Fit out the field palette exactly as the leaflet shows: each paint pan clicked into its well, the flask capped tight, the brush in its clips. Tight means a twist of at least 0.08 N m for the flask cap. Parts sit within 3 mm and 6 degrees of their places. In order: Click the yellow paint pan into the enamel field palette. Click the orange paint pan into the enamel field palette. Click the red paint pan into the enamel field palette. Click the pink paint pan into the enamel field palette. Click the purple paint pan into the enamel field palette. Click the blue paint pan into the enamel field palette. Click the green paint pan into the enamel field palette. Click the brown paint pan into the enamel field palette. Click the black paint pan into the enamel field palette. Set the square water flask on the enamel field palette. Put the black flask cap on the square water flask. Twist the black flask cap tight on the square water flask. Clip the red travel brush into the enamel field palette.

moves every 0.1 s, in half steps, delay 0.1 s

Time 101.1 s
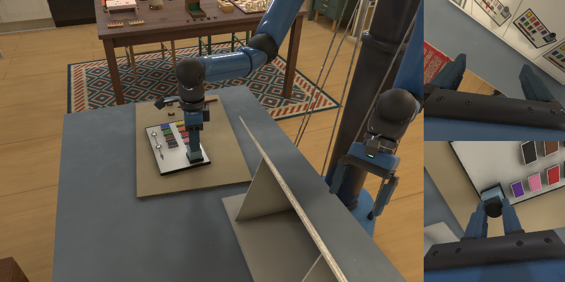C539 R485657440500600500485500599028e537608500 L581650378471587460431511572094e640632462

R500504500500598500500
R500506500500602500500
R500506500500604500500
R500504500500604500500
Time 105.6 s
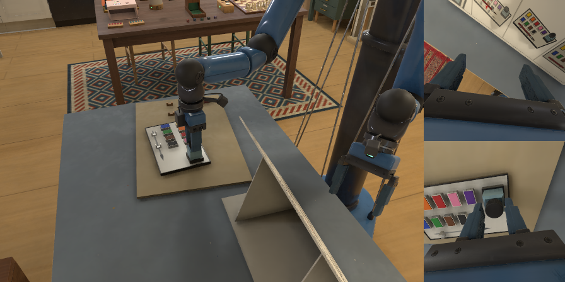C539 R485657440500600500540500408037e537608500 L581650378471587460431511572094e640632462

R500498500500400500500
R501500498500400500500
R500500500502402501500
R502500501502402501500
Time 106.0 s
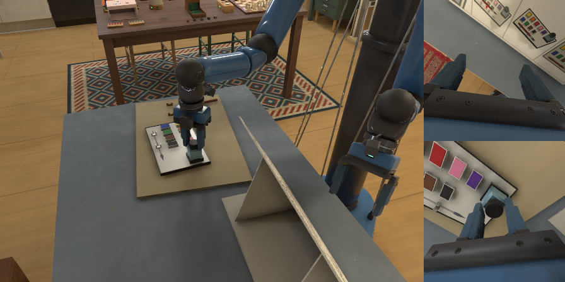C539 R485657440500600500596500471037e537608500 L581650378471587460431511572094e640632462

R502500501500402500500
R502500501500402500500
R500498500500402500500
R500498500500400500500
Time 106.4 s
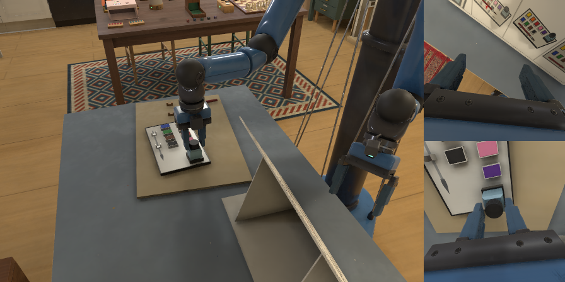C539 R485657440500600500590500544037e537608500 L581650378471587460431511572094e640632462

R500500500500402500500
R502500501500402500500
R501500503500402500500
R501500503500412500500
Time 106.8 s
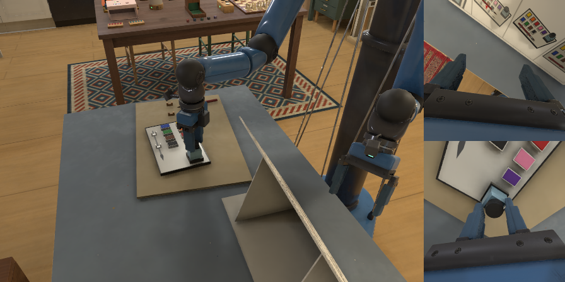C539 R485657440500600500534500594037e537608500 L581650378471587460431511572094e640632462

R500498500500448500500
R500498500500482500500
hold
hold
